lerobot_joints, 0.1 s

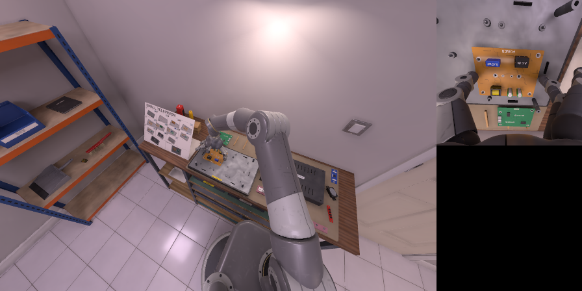R joints -34 60 22 77 -41 56 -43, 503 483 915, 0 0 -100, -1 100 0, 130, tips 0 -78 176, 30 125 157, 0 75 178, -30 125 156. Torso joints 880. Base. Head 28 52. Camera 7 192 1742, 54 29 -79, 47 -88 0
{"j1.pos": -33.6, "j2.pos": 59.7, "j3.pos": 22.2, "j4.pos": 77.2, "j5.pos": -40.6, "j6.pos": 55.9, "j7.pos": -42.7, "grip.pos": 85, "thumb_x.pos": 0.0, "thumb_y.pos": -77.7, "thumb_z.pos": 176.0, "index_x.pos": 30.3, "index_y.pos": 124.8, "index_z.pos": 156.8, "middle_x.pos": 0.0, "middle_y.pos": 75.2, "middle_z.pos": 178.3, "ring_x.pos": -30.3, "ring_y.pos": 125.1, "ring_z.pos": 156.4, "t1.pos": 879.5, "forward.pos": 0.0, "left.pos": 0.0, "turn_left.pos": 0.0, "pan.pos": 27.9, "tilt.pos": 52.0}

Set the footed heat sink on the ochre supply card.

{"j1.pos": -33.1, "j2.pos": 58.2, "j3.pos": 22.3, "j4.pos": 78.4, "j5.pos": -40.3, "j6.pos": 56.2, "j7.pos": -42.5, "grip.pos": 83, "thumb_x.pos": 0.0, "thumb_y.pos": -74.7, "thumb_z.pos": 176.0, "index_x.pos": 30.3, "index_y.pos": 124.9, "index_z.pos": 157.3, "middle_x.pos": 0.0, "middle_y.pos": 72.2, "middle_z.pos": 178.3, "ring_x.pos": -30.3, "ring_y.pos": 125.0, "ring_z.pos": 156.7, "t1.pos": 879.6, "forward.pos": -0.1, "left.pos": 0.0, "turn_left.pos": 0.0, "pan.pos": 27.8, "tilt.pos": 51.9}
